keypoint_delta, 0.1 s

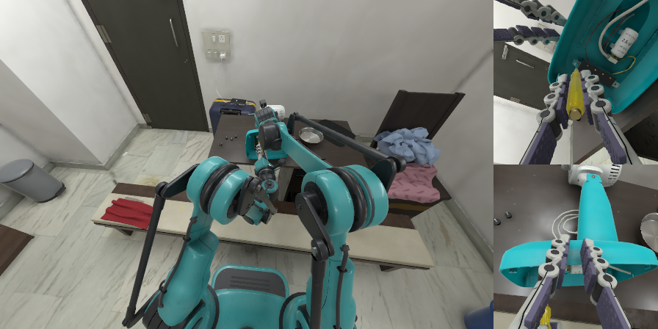R 95 553 714, 11 70 71, 99 -2 -13, 17. L 68 607 608, -8 11 99, 66 75 -3, 14. Camera 766, 0 77 64, 100 0 0

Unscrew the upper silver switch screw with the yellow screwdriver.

R500502501495502499504502497 L496499502497480502504521498
